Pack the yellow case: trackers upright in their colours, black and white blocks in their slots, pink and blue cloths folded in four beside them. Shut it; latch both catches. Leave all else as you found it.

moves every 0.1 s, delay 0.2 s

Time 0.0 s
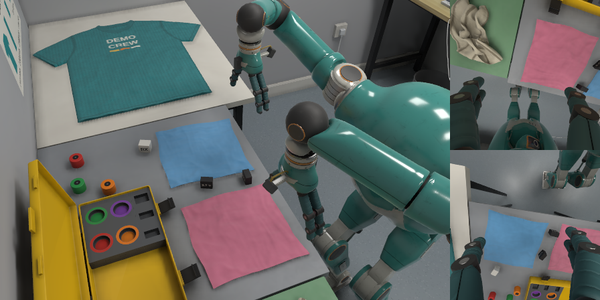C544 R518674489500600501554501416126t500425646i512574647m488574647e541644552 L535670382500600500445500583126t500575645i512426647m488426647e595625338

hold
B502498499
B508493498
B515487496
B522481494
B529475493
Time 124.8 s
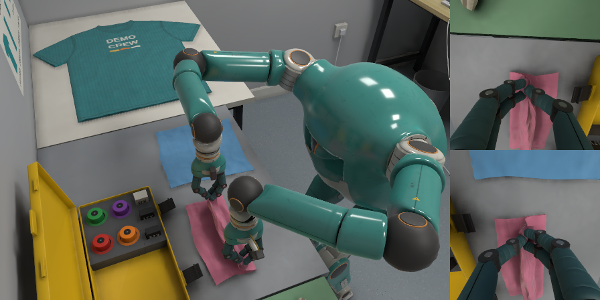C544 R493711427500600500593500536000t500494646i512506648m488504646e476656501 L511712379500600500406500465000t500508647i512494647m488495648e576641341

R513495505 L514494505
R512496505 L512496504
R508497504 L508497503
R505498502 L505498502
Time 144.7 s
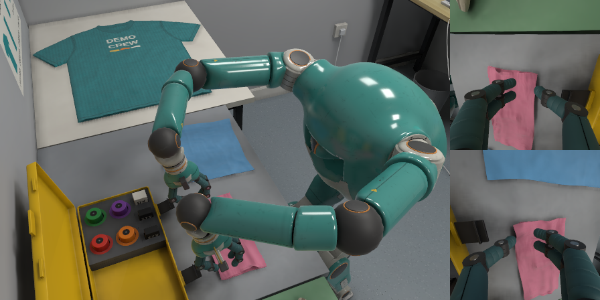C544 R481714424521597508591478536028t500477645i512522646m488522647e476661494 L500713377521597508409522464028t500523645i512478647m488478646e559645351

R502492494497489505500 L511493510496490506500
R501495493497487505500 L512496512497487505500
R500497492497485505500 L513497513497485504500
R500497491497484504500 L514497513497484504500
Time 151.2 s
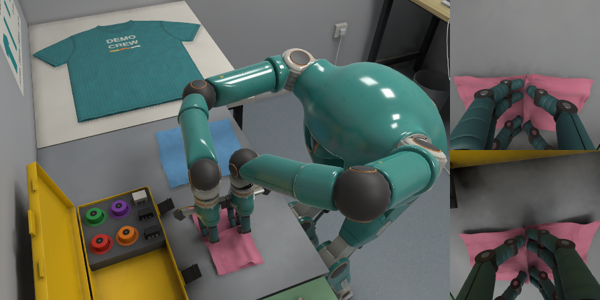C544 R492723400503600501465500594001t500491646i512510647m488509647e483667474 L509723408497600499536500407002t500510645i512491646m488491647e558632359

Rm500494499 Lt500499499i500505500m500506499
Ri500493499m500497498 Li500506500m500507499
Rt500505498i500497498m500496498 Lt500496498i500502499m500503498
Rt500512495i500493496m500491496 L501503499t500488495i500506497m500507496
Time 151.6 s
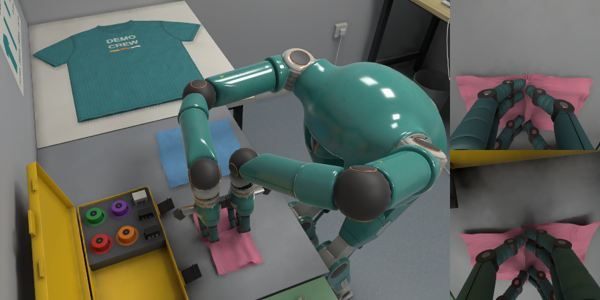C544 R492723400503600501465500594000t500489647i512507648m488506648e483667475 L509723408496600499536500407000t500511647i512493647m488493648e558632359

Rt500519491i500488494m500486494 Lt500480491i500510494m500512493
Rt500523488i500484492m500482491 Lt500477488i500514493m500516492
hold
hold
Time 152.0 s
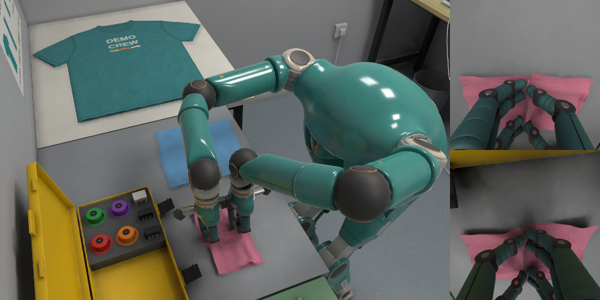C544 R492723400503600501465500594000t500490646i512506647m488506647e483667474 L510723408496600499536500407000t500509646i512495646m488495647e558632359

Lt500479489
R499501500 L501501500
R499498500 L501499500
R499494500 L500495500
R499489500 L500489501
R499484500 L501484501
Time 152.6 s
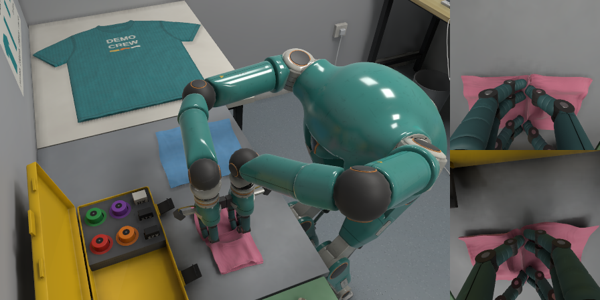C544 R493723400503600501465500593000t500491646i512506647m488506647e483666474 L510723408497600499536500407000t500508646i512495646m488495646e558632359

R500480500 L501482500
R499479500 L500480500
R499478500 L500480500
R499478500 L500480500
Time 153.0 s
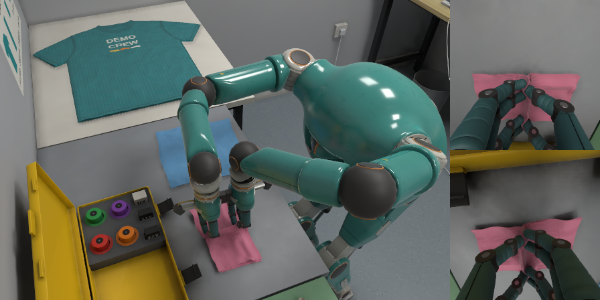C544 R493716400503600501465500593000t500491646i512505646m488506647e483662474 L510716408497600499536500407000t500508646i512495646m488496646e561628359

R499479500 L500479500500501500500
R499478500500501500500 L500479500
R499478501500502500500 L500478500500501500500
R499478501500502500500 L500478500500502500500e506490504
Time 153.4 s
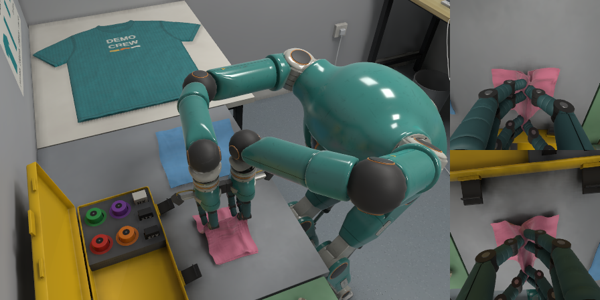C544 R492706400503600501465500594000t500491646i512505646m488506647e484657474 L509707408496600499535500406000t500508646i512495646m488496646e564625359

R499479501500503500500 L499479499499503500500
R499480502499506500500 L499481498499505500500
R499483503499508500500 L500484498499508499500
R498487504499511499500 L499487497499511499500
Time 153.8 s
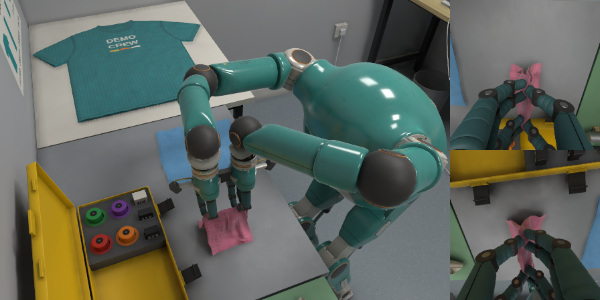C544 R492697401503600501469500595000t500492646i512505646m488505647e485653474 L509697407496600498531500405000t500508646i512495646m488496646e566622360

R498490505499513499500m500484492 L499490496499513500500
R498491506499515500500 L499491496499515500500e499507494
R498492505498516500500 L499491496498515500500e498509493
R498492505498516500500 L498492495498516500500
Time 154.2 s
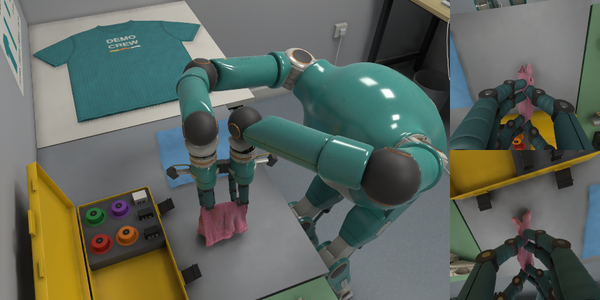C544 R491691403504600499486502599000t500492646i512505646m488504647e484650477 L509692406496600498514498401000t500508646i512495646m488496646e567622358

R498493506498516499500 L498493495498516500500
R499492506498516500500 L498493496498516500500
R499493506499515500500 L498494496498515500500
R500494506499515500500e499491509 L498494495498515500500
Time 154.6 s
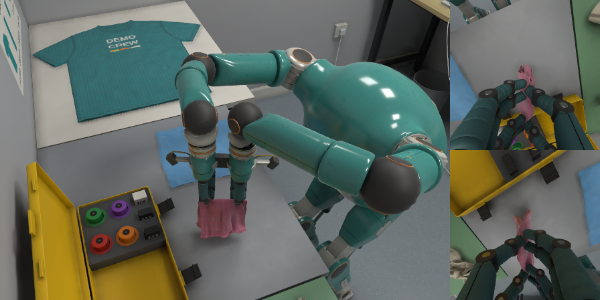C544 R491688405503600495511505599000t500492646i512505646m488504647e483648481 L508688404495600496490495401000t500508645i512495646m488496646e567624357

R500496506498516500500e498493510 L497495495499515500500
R500496506498516500500 L497496496499516500500
R500496505499516500500 L496496496498516501500
R501496505499516501500 L496496496498516501500
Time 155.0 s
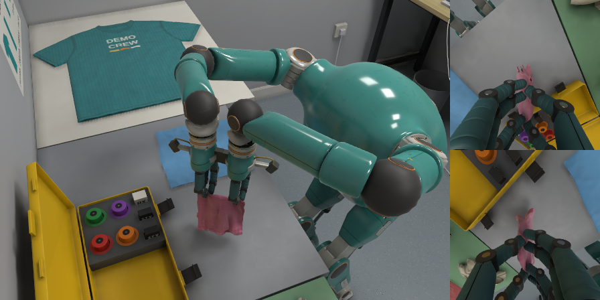C544 R491686408501600492534507594000t500492646i512505646m488504647e482646486 L507686402494600495467493406000t500508645i512495646m488496646e567625356

R501496505499515501500 L497496496498515501500
R501496505498515500500 L496496496499515501500
R501497505498516500500 L496497496499516501500
R501497504499516501500 L495497496499516501500
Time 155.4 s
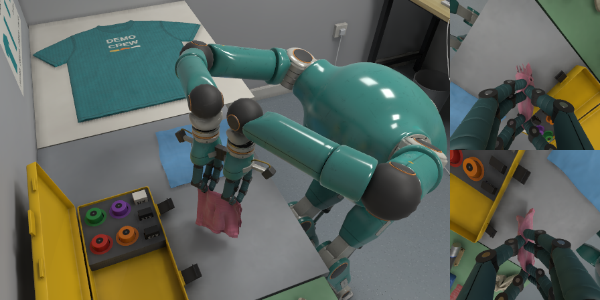C544 R491684410497600490555509583000t500492646i512505646m488504647e481644488 L505684400491599494446490417000t500508645i512495646m488496646e568626355

R501497504500516501500 L494497497499515501500e500500500
R501497504499516501500 L494497497499515501500
R501497504499515501500 L494497497498516501500
R502497503499515501500 L493498496499516501500
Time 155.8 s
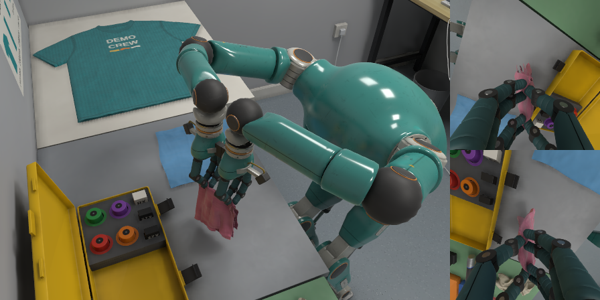C544 R491682412493599490574512567000t500492646i512505646m488504647e482642490 L503683399488599495428488432000t500507645i512495646m488496646e568627354

R502498503499516501500 L493498497499516501500
R501498503499515501500 L494498497499515501500
R501498503500513501500 L495497498499513501500
R501498502500510500500 L496498498499510501500
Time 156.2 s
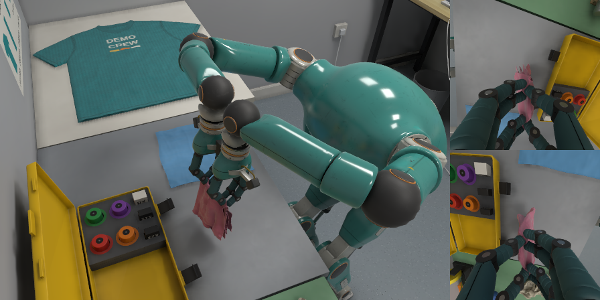C544 R492681413489599490587514547000t500492646i512505646m488504647e482640491 L500681397486599496413486452000t500507645i512495646m488496646e567629353

R501499501500507500500 L497499498500506501500
R500499501500504500500 L498500499500503501500
hold
hold
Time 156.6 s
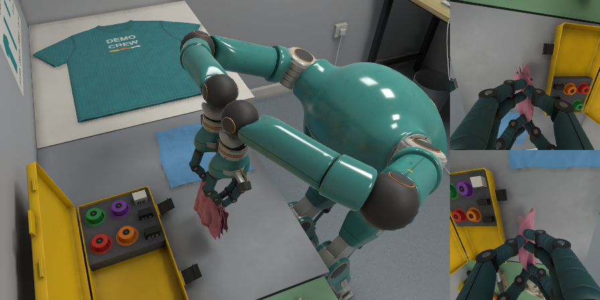C544 R492681414487599492592515535000t500492646i512505646m488504647e483639491 L498681397484599498408484464000t500507645i512495646m488496646e567630353

hold
hold
hold
hold
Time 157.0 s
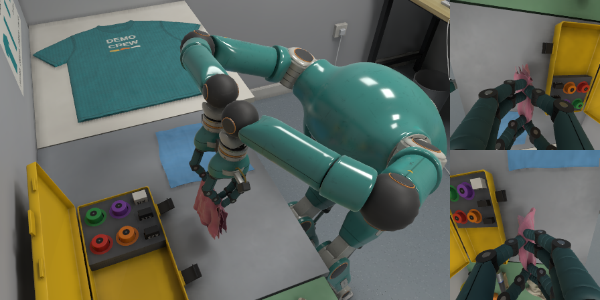C544 R492680414487599492593515535000t500492646i512505646m488504647e483639491 L498681397484599498408484464000t500507645i512495646m488496646e567630353

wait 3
B504502500
B508506500
R499501499 B509507500
hold
hold
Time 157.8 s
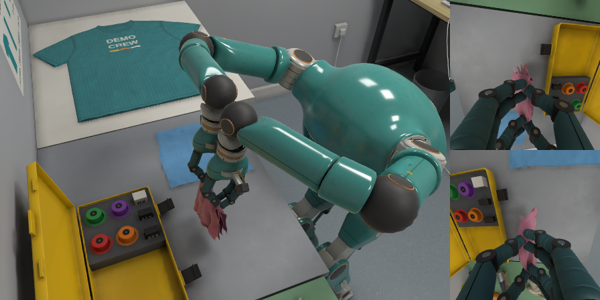C544 R490681411487599492593515535000t500492646i512505646m488504647e481639488 L496681394484599498408484464000t500507645i512495646m488496646e566630350

B500500500
B501501500
B503502500
B504503500
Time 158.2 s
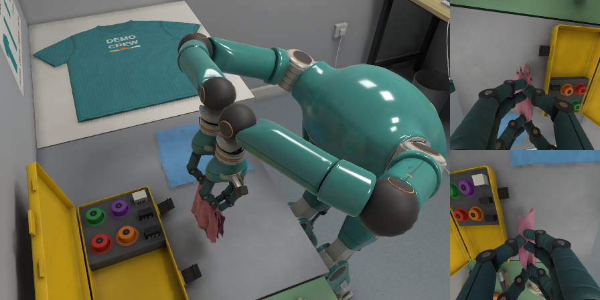C544 R490680411487599491593515535000t500492646i512505646m488504647e481639487 L496681394483599498408484464000t500507645i512495646m488496646e565630349

B504503500
B505503500
B506504500
B506505500
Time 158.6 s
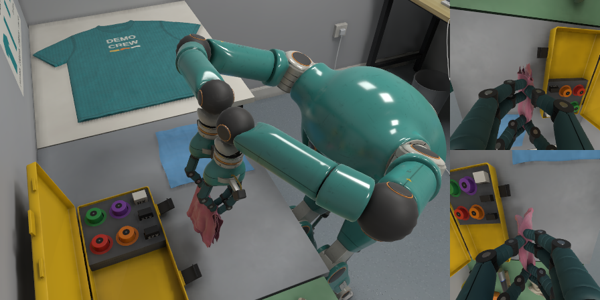C544 R489680409487599492593515535000t500492646i512505646m488504647e480639485 L495681392484599498408484464000t500507645i512495646m488496646e564630347

L500500499 B506505501
B507505501
B507505500
B508506500
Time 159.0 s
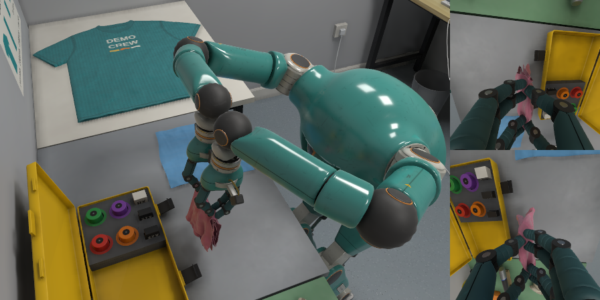C544 R488680405487599492592515535000t500492646i512505646m488504647e478639482 L494681388484599498408484464000t500507645i512495646m488496646e563630344

B508506500
B508506500
B508506500
B509506500
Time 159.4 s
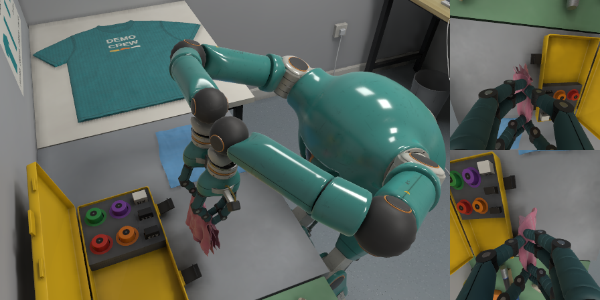C544 R486681401487599492593515535000t500492646i512505646m488504647e477639478 L492681384484599498408484464000t500507645i512495646m488496646e561630340

B509506500
B508507500
B508507500
B508506500
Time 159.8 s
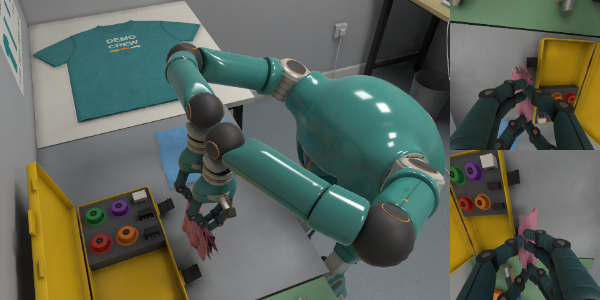C544 R484681397487599492593515535000t500492646i512505646m488504647e475639474 L490681380484599498408484464000t500507645i512495646m488496646e559630336

B508506500
B508506500
B508505501
B507505501
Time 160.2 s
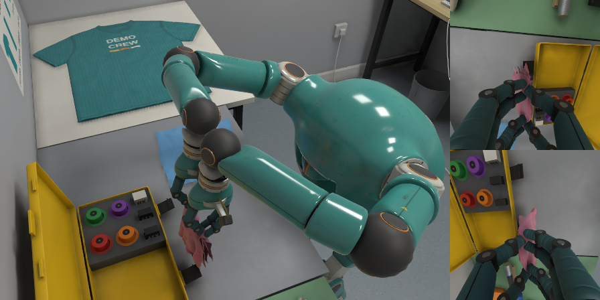C544 R482681393487599492593515535000t500492646i512505646m488504647e473639469 L488681376484599498408484464000t500507645i512495646m488496646e557630332

B506505500
B506504500
B506504500
B505504500
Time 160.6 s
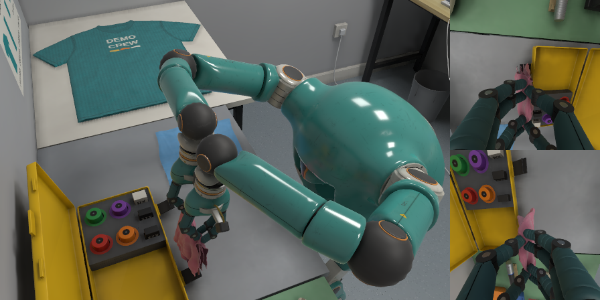C544 R481681389487599492592515535000t500492646i512505646m488504647e471639466 L487681372484599498408484464000t500507645i512495646m488496646e556630328

B504503500
B504503500
hold
B502502500
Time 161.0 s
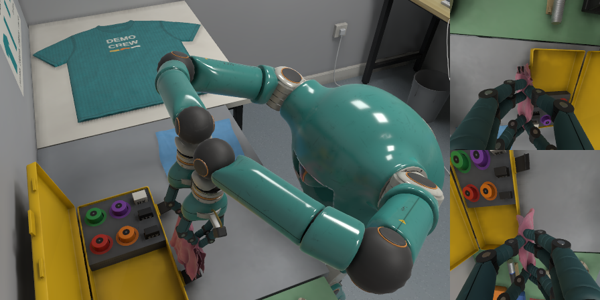C544 R480681387487599492592515535000t500492646i512505646m488504647e470639464 L486681370484599498408484464000t500507645i512495646m488496646e555630326

hold
hold
hold
hold
